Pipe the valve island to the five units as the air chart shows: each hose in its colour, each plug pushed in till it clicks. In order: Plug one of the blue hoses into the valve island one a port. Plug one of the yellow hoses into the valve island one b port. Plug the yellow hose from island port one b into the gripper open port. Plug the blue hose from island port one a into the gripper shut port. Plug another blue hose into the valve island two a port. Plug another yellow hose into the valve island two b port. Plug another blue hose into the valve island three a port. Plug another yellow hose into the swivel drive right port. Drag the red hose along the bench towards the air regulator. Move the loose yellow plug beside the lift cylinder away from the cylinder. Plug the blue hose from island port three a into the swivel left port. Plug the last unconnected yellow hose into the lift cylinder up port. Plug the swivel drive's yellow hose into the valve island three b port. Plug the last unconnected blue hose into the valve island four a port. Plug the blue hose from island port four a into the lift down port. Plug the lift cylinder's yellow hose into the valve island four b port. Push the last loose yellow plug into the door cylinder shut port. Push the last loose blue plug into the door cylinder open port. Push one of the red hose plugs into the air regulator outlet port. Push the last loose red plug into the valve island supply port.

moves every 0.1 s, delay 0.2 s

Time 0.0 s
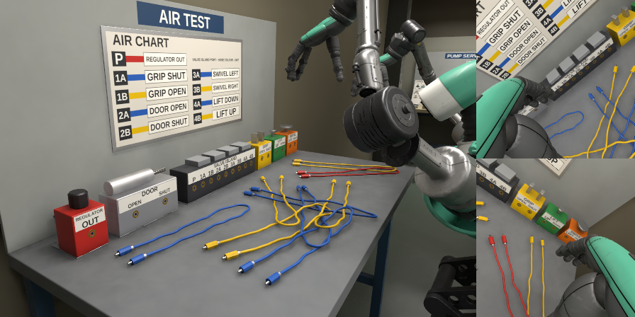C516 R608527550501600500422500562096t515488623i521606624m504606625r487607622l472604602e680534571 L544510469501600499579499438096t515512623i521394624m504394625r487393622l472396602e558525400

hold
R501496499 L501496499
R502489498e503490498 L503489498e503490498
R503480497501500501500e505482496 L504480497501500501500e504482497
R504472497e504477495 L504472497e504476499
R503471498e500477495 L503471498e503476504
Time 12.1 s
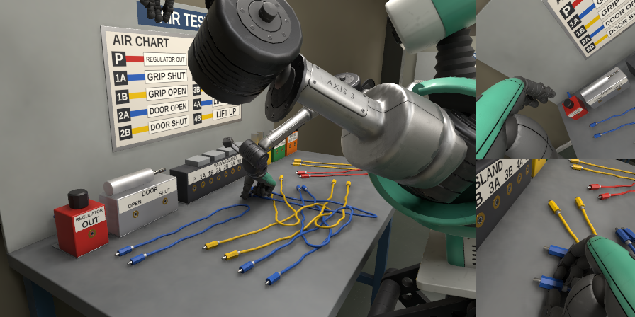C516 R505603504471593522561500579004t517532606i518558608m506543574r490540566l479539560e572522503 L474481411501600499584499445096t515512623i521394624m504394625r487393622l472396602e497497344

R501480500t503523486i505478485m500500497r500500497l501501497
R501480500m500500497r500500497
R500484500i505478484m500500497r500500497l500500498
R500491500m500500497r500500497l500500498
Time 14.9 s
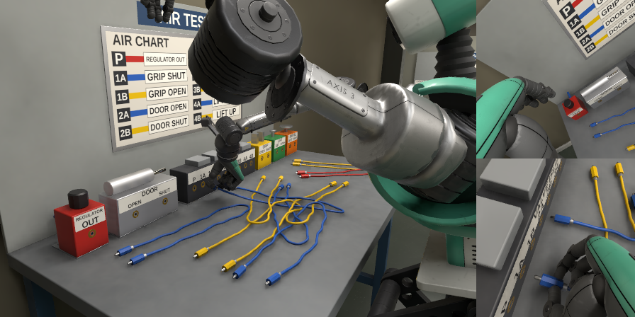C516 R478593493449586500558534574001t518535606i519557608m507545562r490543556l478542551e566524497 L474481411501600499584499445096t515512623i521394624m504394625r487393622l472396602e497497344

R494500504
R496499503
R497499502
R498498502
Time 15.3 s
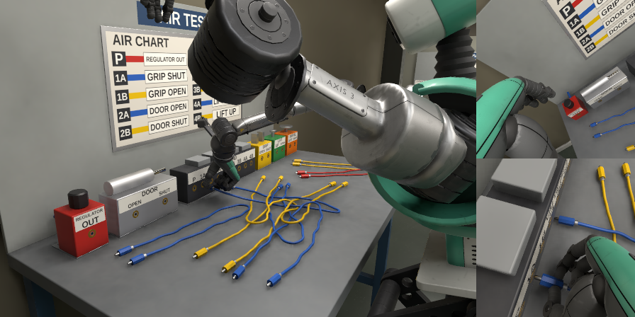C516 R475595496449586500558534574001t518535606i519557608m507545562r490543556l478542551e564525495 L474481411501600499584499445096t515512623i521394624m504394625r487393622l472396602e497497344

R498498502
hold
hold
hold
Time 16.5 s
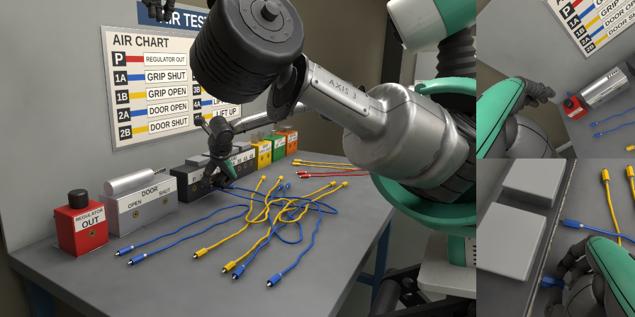C516 R473594498449586500558534574001t516535606i518558608m507545562r490543556l478542551e563526493 L475481410501600499584499445096t515512623i521394624m504394625r487393622l472396602e498497344

hold
hold
R499499501
R502499499
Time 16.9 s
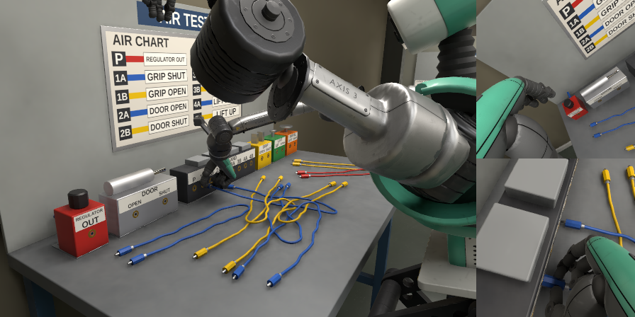C516 R473594498449586500558534574001t516536605i518558608m507545562r490543556l478542551e563526492 L475481410501600499584499445096t515512623i521394624m504394625r487393622l472396602e498497344

R502500499
R502499499
hold
hold
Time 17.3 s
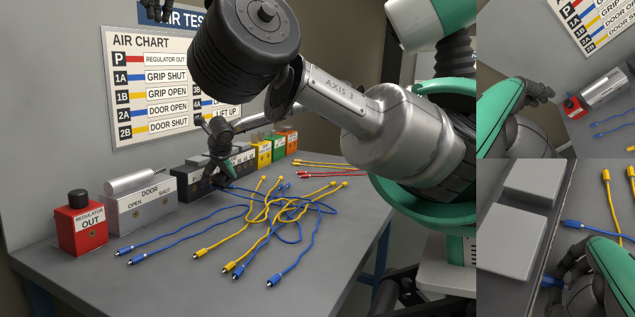C516 R473594498449586500558534574001t517535606i518558608m507545562r490543556l478542551e563526494 L474481411501600499584499445096t515512623i521394624m504394625r487393622l472396602e497497344

Rt503518490i504482488
R500499499501500501500t501506497i501493497
Rt500499500i500500501
R501498499t500499500i500501500
R504493498t500498499i500501499
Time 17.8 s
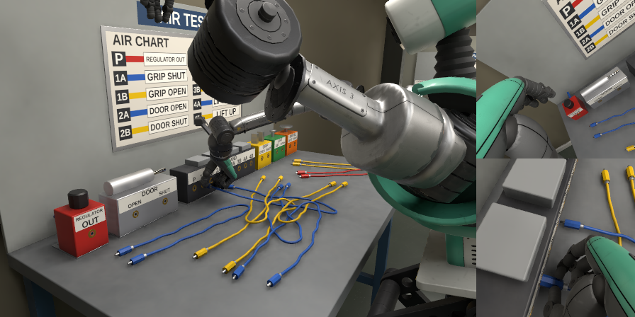C516 R473594498449586501558534574002t517535606i518558609m507545562r490543556l478542551e563526494 L474481411501600499584499445096t515512623i521394624m504394625r487393622l472396602e497497344

R508486496t500497500i500502499
R518479491499500499500t500494500i500506499m500499502r500499501l500499501
R528476485499501499500t499490500i499512498m500499505r500499502l500500503
R538478488501505498500t499492500m500499506r500498506l500498505e518478516
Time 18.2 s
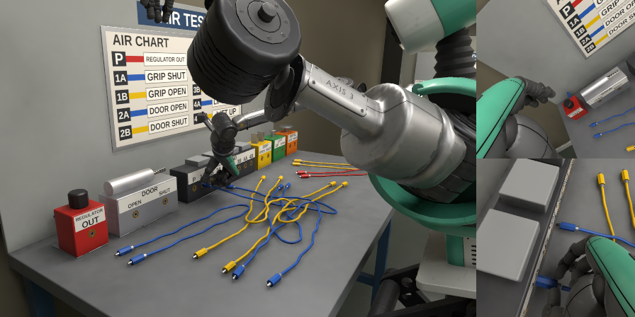C516 R475590497448586501558534574007t517532606i518561609m507545562r490543556l478542551e565524495 L474481411501600499584499445096t515512623i521394624m504394625r487393622l472396602e497497344

R542483494502509497500i499506499m500500506r500499504l500499503
R539491507503514495500i499501500m500500506r500499507l501498504
R532498518504517494500m500500505r500499505
R527503524504519493500r500499503l501499503
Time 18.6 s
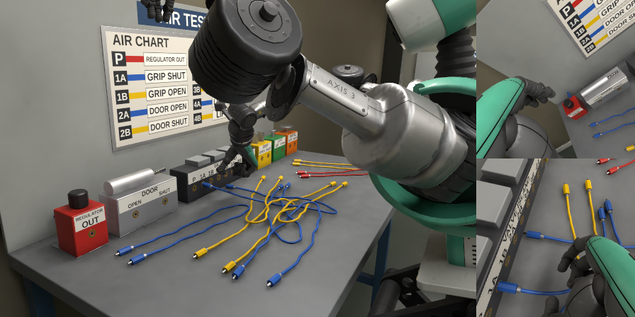C516 R491582493451587506565532569020t516523606i517572607m507544570r490541561l478540556e572516502 L474481411501600499584499445096t515512623i521394624m504394625r487393622l472396602e498497344

R525503525503519493500r500500502
R525503525503519493500m500500501r500500501
R526503525503519493500l500500501
R526503525502518493500e503496502
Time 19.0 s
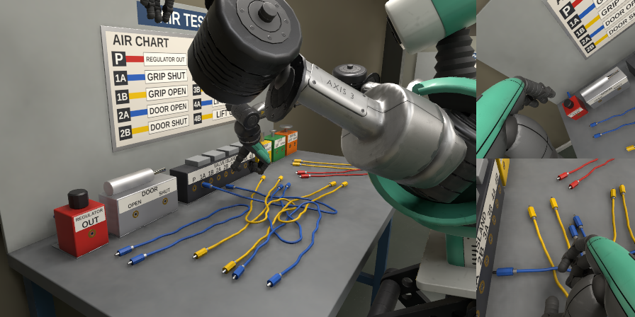C516 R501582502461590521581523554020t516523606i517572607m506544573r490540565l479539559e575515504 L474481411501600499584499445096t515512623i521394624m504394625r487393622l472396602e497497344

R525503525501518493500e503494501
R524502526501519493500
R524503526501519493500
R525505526501518493500
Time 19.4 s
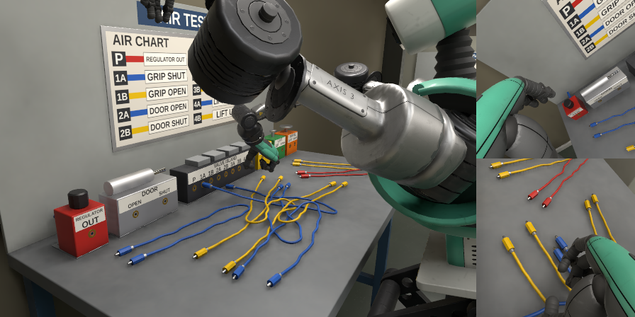C516 R514584514479592533595512528020t516523606i517572607m506544574r490540566l479539560e577515506 L474481411501600499584499445096t515512623i521394624m504394625r487393622l472396602e497497344

R526505528500517493500e505501504
R528510529500514495500e507499506
R528514529500510497500e513502510
R523514524500506498500e513505510
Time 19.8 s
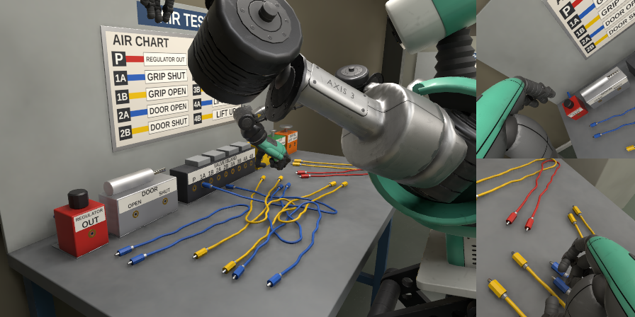C516 R525586525497593536600502503020t516523606i517572607m506544574r490540566l479539560e579516508 L474481411501600499584499445096t515512623i521394624m504394625r487393622l472396602e497497344

R517511516
R508506508
hold
hold
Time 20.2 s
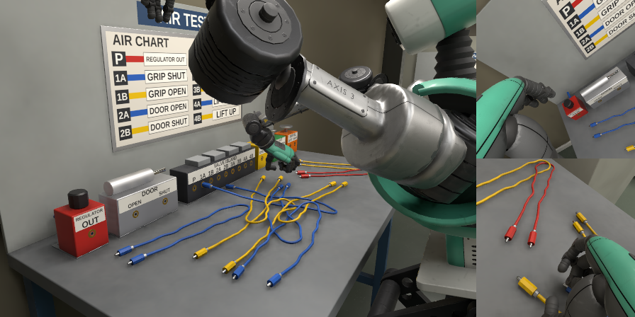C516 R534591534502593536600500496020t516523606i517572607m506544574r490540566l479539560e583518511 L474481411501600499584499445096t515512623i521394624m504394625r487393622l472396602e497497344

R500500499
R500501501
R500507507i500499500
R500514514501500500500
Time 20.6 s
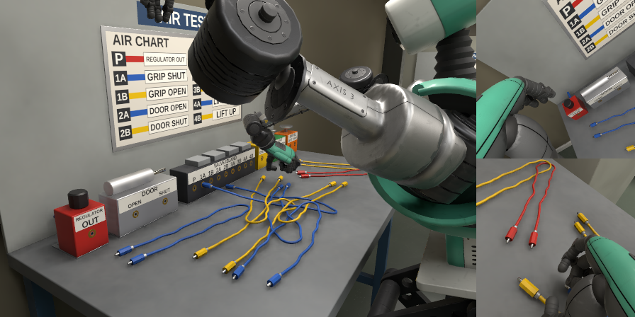C516 R534592534502593537600500496020t516523606i517572607m506544574r490540566l479539560e584518512 L474481411501600499584499445096t515512623i521394624m504394625r487393622l472396602e497497344

R500520517502500500500
R500522516
R500520510
R500515504
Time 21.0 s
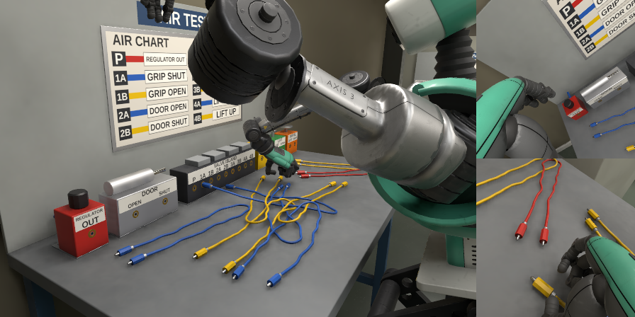C516 R534598540502593538600500496020t516523606i517571607m506544574r490540566l479539560e582521511 L474481411501600499584499445096t515512623i521394624m504394625r487393622l472396602e497497344

R500508500
hold
hold
hold
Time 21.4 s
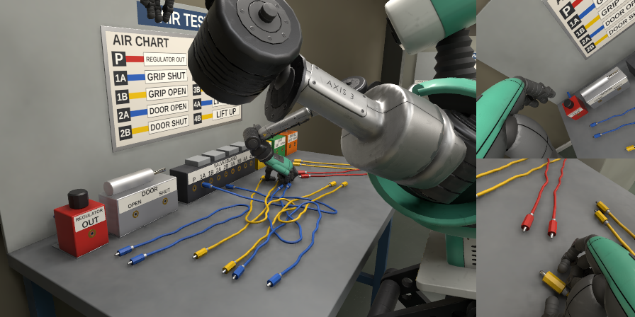C516 R534603541502592538600500496020t516523606i517571607m506544574r490540566l479539560e581525511 L474481411501600499584499445096t515512623i521394624m504394625r487393622l472396602e497497344

R500500500501500500500t501502500i500498500
Rt501505500i500496500
R500500500501500500500i501496500
R501500500501500500500i500496500
Rt500502500i500496500
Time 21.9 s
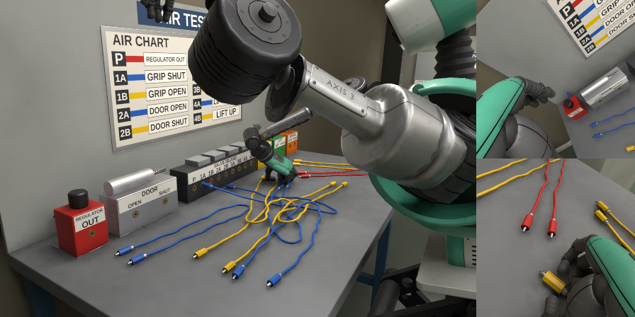C516 R534603541502592539600500496017t517524606i517569607m506544574r490540566l479539560e581525511 L474481411501600499584499445096t515512623i521394624m504394625r487393622l472396602e497497344

R500500500501500500500i500496500
Rt500502500i500496500
R500500500501500500500t500503500i500496500
Rt500503500i500496500
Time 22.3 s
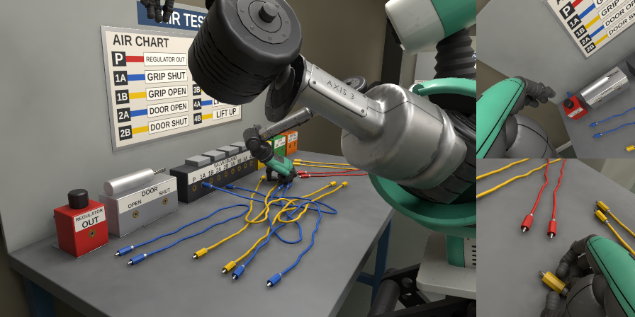C516 R534603541502592540600500496011t517528606i518564607m507544574r490540566l479539560e581525511 L474481411501600499584499445096t515512623i521394624m504394625r487393622l472396602e497497344

Rt500503500i500496500
R500500500501500500500t500503500i500496500
R500499500t501503498i501496498
R500495500t502512494i503488493m500500497r500500497l500501498
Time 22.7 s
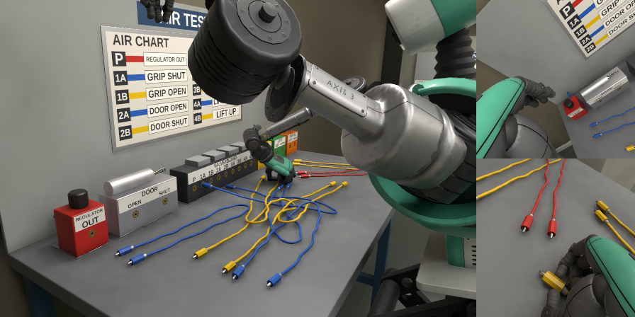C516 R534603541502591541600500496006t517531606i518560608m507544574r490540566l479539560e581525511 L474481411501600499584499445096t515512623i521394624m504394625r487393622l472396602e497497344

R500490500t503520488i504482487l501500497
R501484500t502514493i502486492m500500497r500500497l501501497
R501480500t501511496i500488494m500500497r500500497l501501497
R500480500t501509497i501490495m500500497r500500497
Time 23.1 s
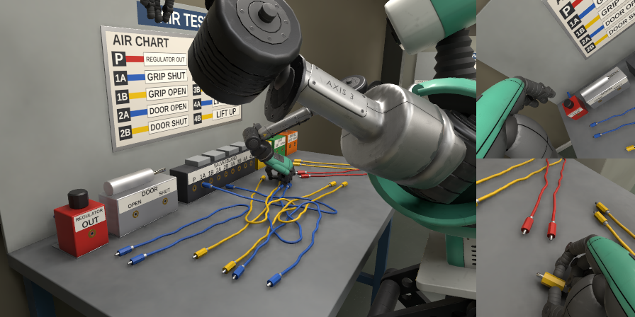C516 R534602541502591541600500496002t518534604i521558607m507544572r490540564l479539558e581524511 L474481411501600499584499445096t515512623i521394624m504394625r487393622l472396602e497497344

R500484499m500500497r500500497l500500498
R500491499i502489494m500500497r500500497l500500498
hold
Rt502509496m500500497r500501497l500501498
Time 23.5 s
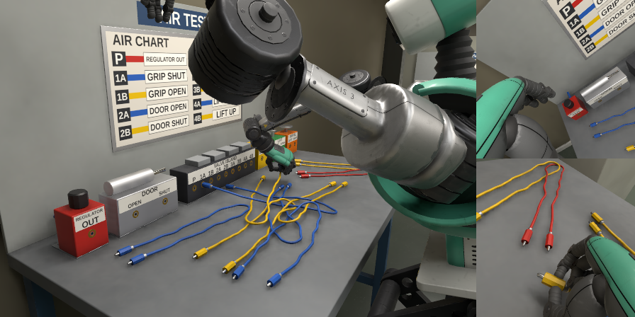C516 R534594541502591541600500496001t517535605i518558608m507544568r490540561l479540555e583520511 L474481411501600499584499445096t515512623i521394624m504394625r487393622l472396602e497497344

hold
R500499500m500500497l500501498
R497496496500497502500m500501498r499501499
R493491490501493504500
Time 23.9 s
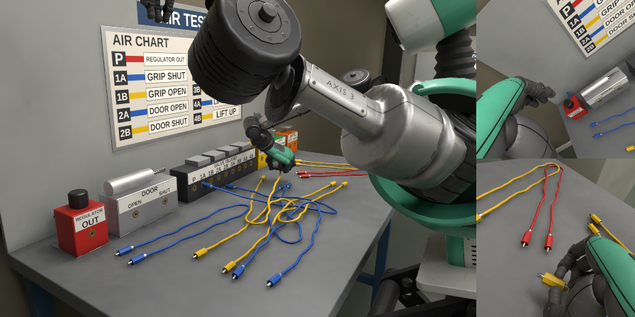C516 R534593541502591541600500496002t517535605i518558608m507544565r490541557l479541552e583520511 L474481411501600499584499445096t515512623i521394624m504394625r487393622l472396602e497497344

R487487484501489506500
R483486478500486507500i502489493r500502499
R481488476499484508500
R481492476499483509500t502510496i503488493
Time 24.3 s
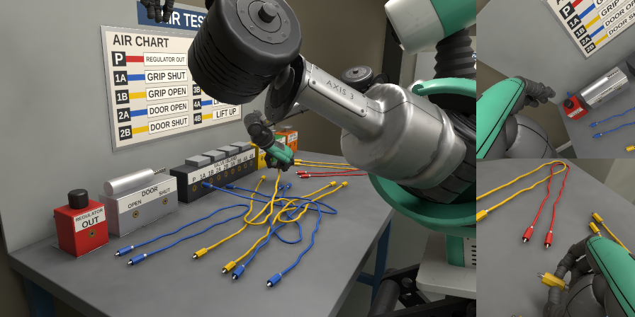C516 R532591539496591542600504502002t517535605i518558608m507545563r490542556l478541551e585517512 L474481411501600499584499445096t515512623i521394624m504394625r487393622l472396602e497497344

R481496476499483509500t502512494i503486491e506488500
R480498476498483509500t502510496i502488493m500500499l500501500
R480499476497483509500i498488492
R480499477497483509500t503509496i498489493
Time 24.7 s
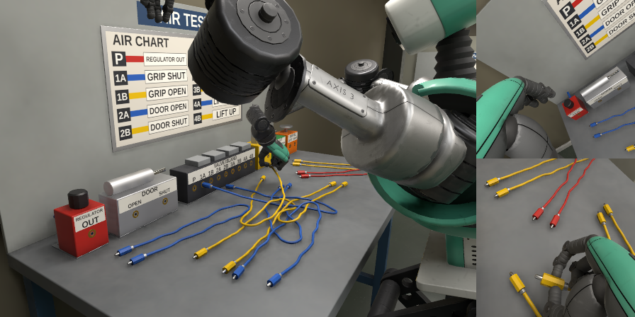C516 R523587529475589538596516525002t517535605i522558608m507545563r490543556l478541551e587512512 L474481411501600499584499445096t515512623i521394624m504394625r487393622l472396602e497497344

R480499477497483509500
R480499477496483509500t504509496
R480499477495483508500i502490494
R480499477495483507500i502489494
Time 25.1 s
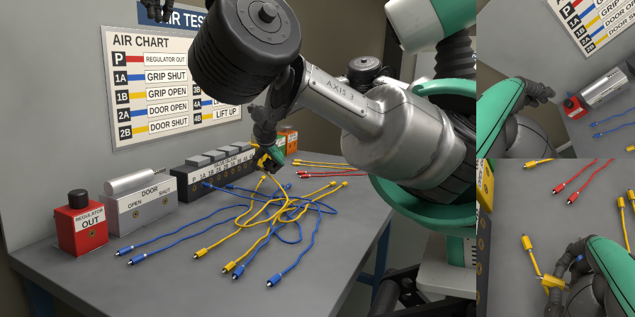C516 R514587519456586526584528546002t516535606i520557607m507545562r490543556l478542551e588510513 L474481411501600499584499445096t515512623i521394624m504394625r487393622l472396602e497497344

R479499477494483507500i502490494
R479499478494483507500t502510495i503489493m500500501
R478500478493483507500t502513493i503487491
R477500479493484507500t502516492i501484489
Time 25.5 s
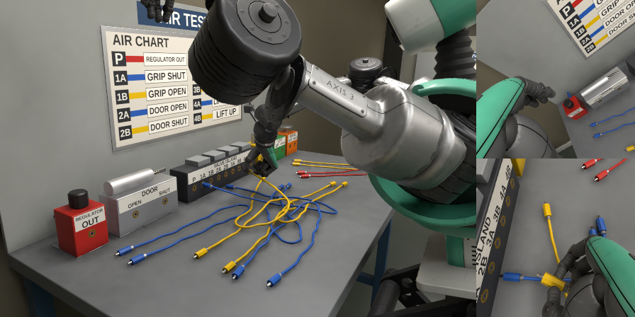C516 R503586507442581506565542564002t518534606i518557607m507545562r490543556l478542551e589511513 L474481411501600499584499445096t515512623i521394624m504394625r487393622l472396602e497497344

R473506488494486506500t503518491i499482487e493507498
R469513498495489504500t505520489i503480486
R473516505497494502500t505522487i504479484
R481514508i504479485
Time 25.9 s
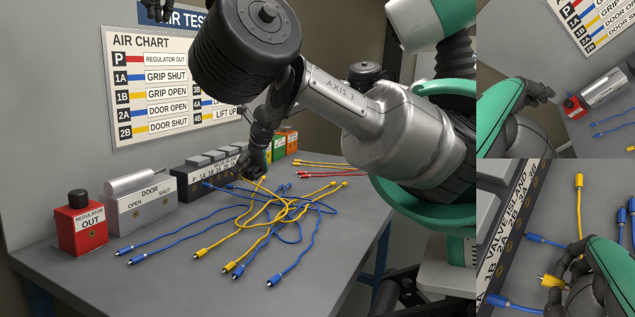C516 R493587499436575485545553572001t517535605i520557607m507545563r490543556l478542551e588514513 L474481411501600499584499445096t515512623i521394624m504394625r487393622l472396602e497497344

R490508507i505480485
R496503503t504521488
R500500501t504519490i504482488m500500499
Rt503515493i503486491r500500499l500500499
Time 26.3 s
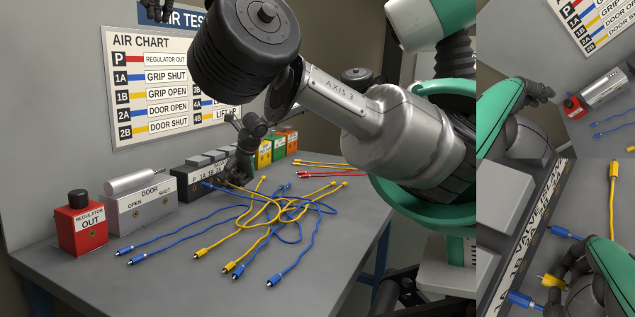C516 R484592501436574479540556573001t518535605i519557607m507545563r490543556l478542551e583518511 L474481411501600499584499445096t515512623i521394624m504394625r487393622l472396602e497497344

Rt503510496i502489494m500501498r500501499
Rt503509496i502490494m500500499r500500499
hold
hold
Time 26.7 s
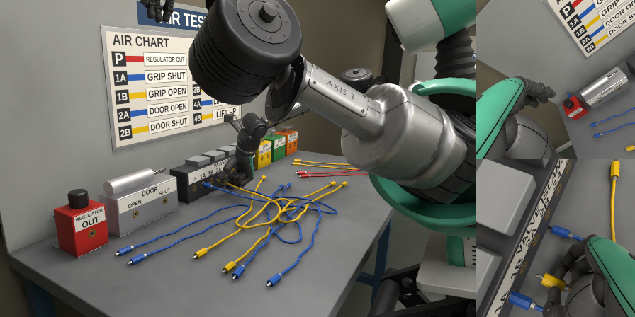C516 R484593501435573479540556573002t518535606i519557607m507545562r490543555l478542550e583518511 L474481411501600499584499445096t515512623i521394624m504394625r487393622l472396602e497497344

hold
hold
hold
Rm500500501r500500501l501500501
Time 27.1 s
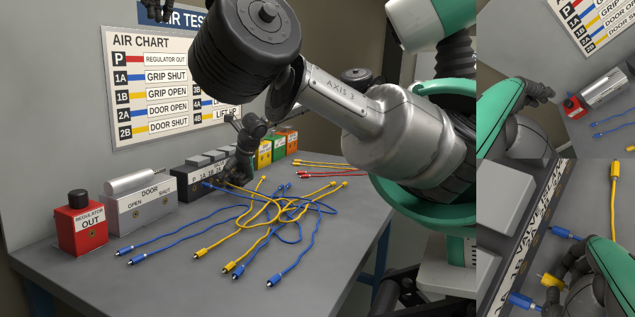C516 R484593501435573479540556573002t519534606i519557607m507545561r490543555l478542550e583518511 L474481411501600499584499445096t515512623i521394624m504394625r487393622l472396602e497497344

hold
R498500501
R495501504
R492501505
R492501505
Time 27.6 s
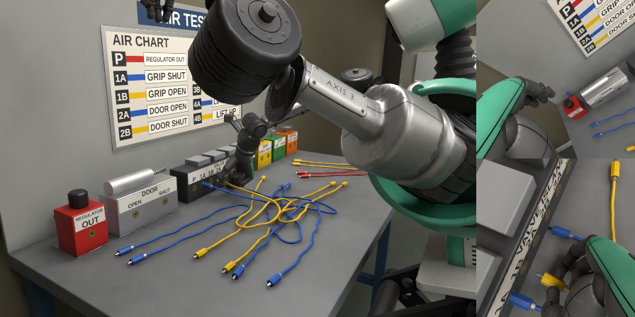C516 R484593501435573479540556573002t519534606i519557607m507545562r490543556l478542551e583518511 L474481411501600499584499445096t515512623i521394624m504394625r487393622l472396602e497497344

R493500504
R495500503
R497499503
R498500502
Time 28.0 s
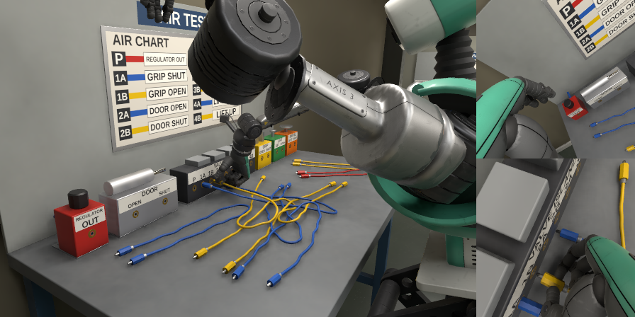C516 R481593504436574479540556573002t519534606i519557607m507545562r490543556l478542551e581520510 L474481411501600499584499445096t515512623i521394624m504394625r487393622l472396602e497497344

R498500502
R496500503t501512494i503488493
R495499505t501515492i503486491
R493499506t502517491i504484489
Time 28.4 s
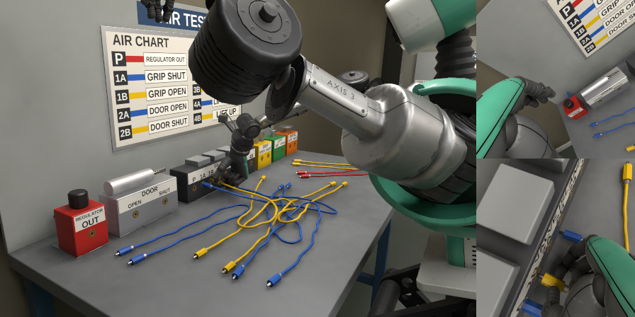C516 R480594504435574479540556573002t519534606i519557607m507545562r490543556l478542551e580520509 L474481411501600499584499445096t515512623i521394624m504394625r487393622l472396602e497497344

R491498506t504519490i504482488
R489498506t506521488i505480486
R488497506t506522487
Rt506521487
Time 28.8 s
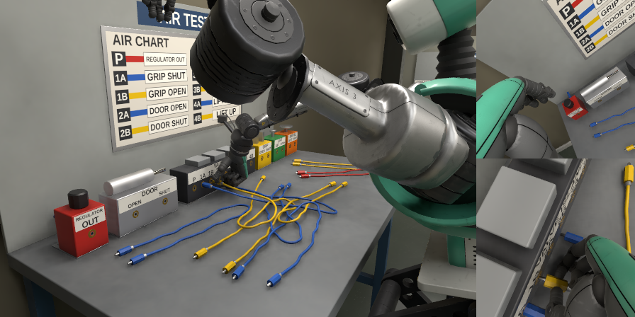C516 R479594505436574479540556573001t515535605i519557606m507545562r490543556l478542551e579521509 L475481410501600499584499445096t515512623i521394624m504394625r487393622l472396602e498497344

Rt507521487i505479486
hold
R493497503
R496498501
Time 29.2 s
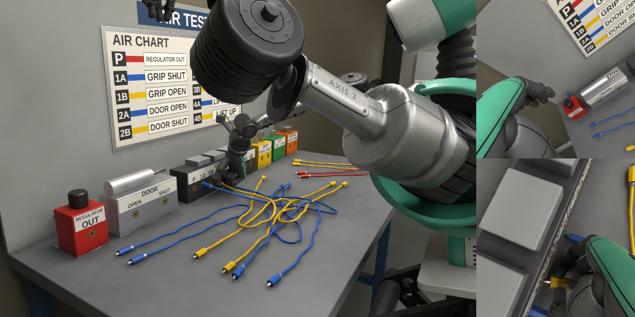C516 R478594506436574479540556573000t512537603i519557606m507545562r490543556l478542551e578521508 L475481411501600499584499445096t515512623i521394624m504394625r487393622l472396602e497497344

R501498498
R506499495
R509500493t509522487i505477485
R510500493t508519489i505480487
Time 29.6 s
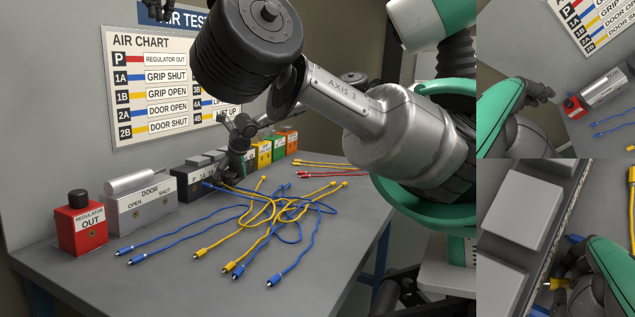C516 R478593506435573480540556573000t511537604i519557607m507545562r490543556l478542551e579521509 L474481411501600499584499445096t515512623i521394624m504394625r487393622l472396602e497497344

Rt507516492i503483490m500501499r499501498l500500499
Rt507512495i503486493
Rt506511495i502487494r500500499
Rm500499500
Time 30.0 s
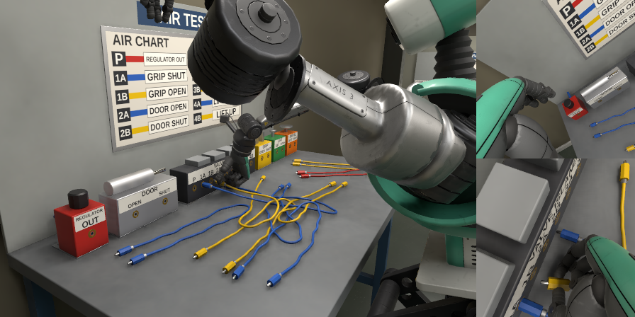C516 R481594504435573479540556573000t513536605i519557608m507545562r490544555l478542551e581520510 L474481411501600499584499445096t515512623i521394624m504394625r487393622l472396602e497497344

hold
hold
hold
hold
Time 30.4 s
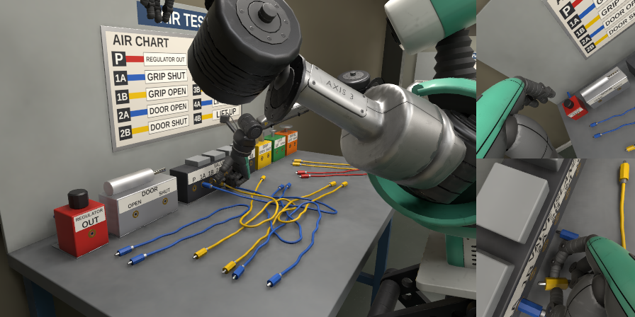C516 R481594504435573479540556573000t515535606i525556609m507545561r490543555l478542550e581520510 L474481411501600499584499445096t515512623i521394624m504394625r487393622l472396602e497497344

R500503503
R499506507
R498507508
R497505507
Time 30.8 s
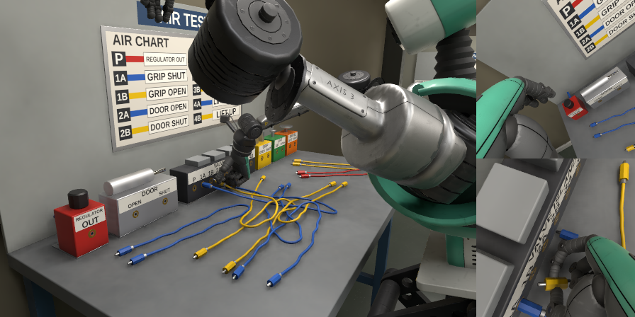C516 R481594504435573479540556573000t514535606i525556609m507545561r490543555l478542550e581520510 L474481411501600499584499445096t515512623i521394624m504394625r487393622l472396602e497497344

R497502504
R497500502
R498498499
R498496498
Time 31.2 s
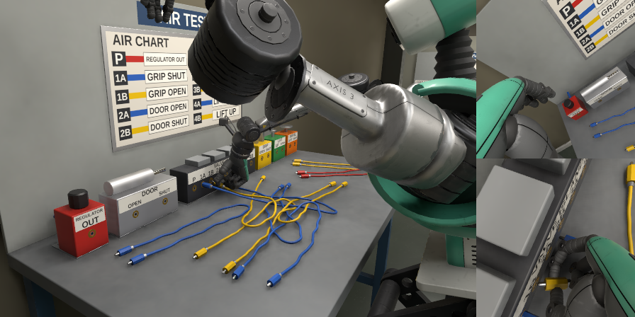C516 R480596507435573479540556573000t514535606i525556609m507545561r490543555l478542550e580522510 L474481411501600499584499445096t515512623i521394624m504394625r487393622l472396602e497497344

R497494497
R496494497t505513493i496488491m500500501r500500501l500500501
R496494497t505516492i497485490
Rt505518489i498482487
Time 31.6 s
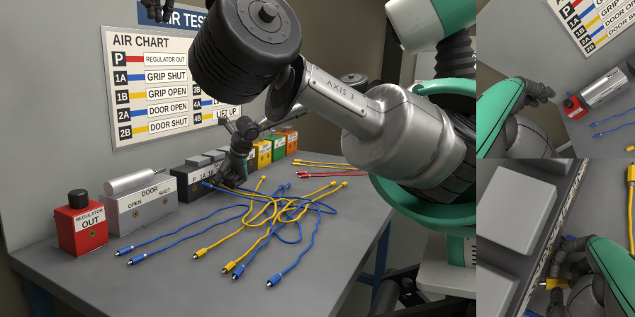C516 R480596507436574479541556572000t514536606i525556609m507545561r490543555l478542550e580522510 L474481411501600499584499445096t515512623i521394624m504394625r487393622l472396602e497497344

Rt505520488i502479485
Rt506523486i505477483
Rt506524484i505475481
hold
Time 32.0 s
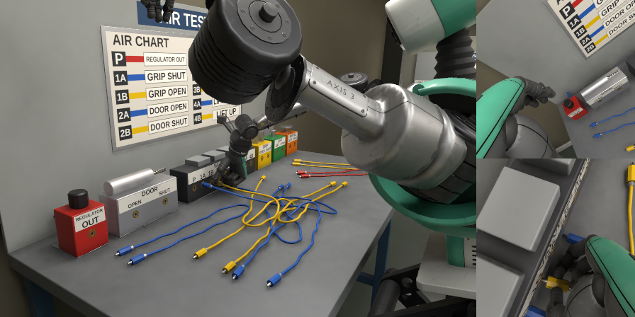C516 R479595506435573479540556573001t515536606i519557609m507545562r490543556l478542551e579521509 L474481411501600499584499445096t515512623i521394624m504394625r487393622l472396602e498497344

R498498499i506476481
R496497499
R494497501
R493497502
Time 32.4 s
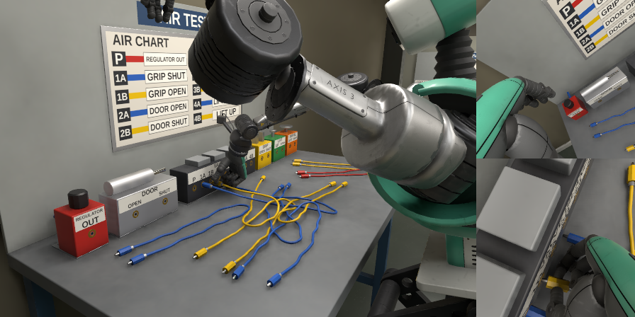C516 R479595506435574479540556573000t515536606i518557609m507545562r490543556l478542551e579521509 L474481411501600499584499445096t515512623i521394624m504394625r487393622l472396602e497497344

R492497504
R490497505
R490497504
hold
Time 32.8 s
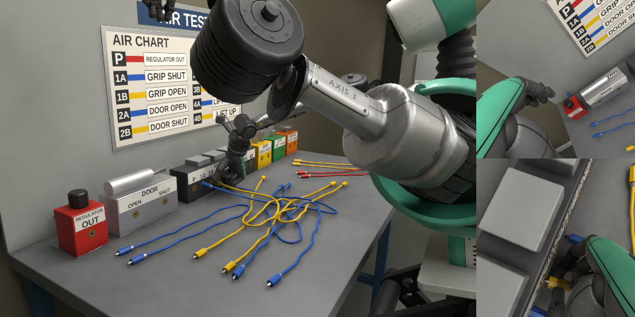C516 R478595506436574479541556572000t513536605i518557609m507545562r490543556l478542551e578522508 L475481411501600499584499445096t515512623i521394624m504394625r487393622l472396602e498497344

hold
hold
hold
R495496501
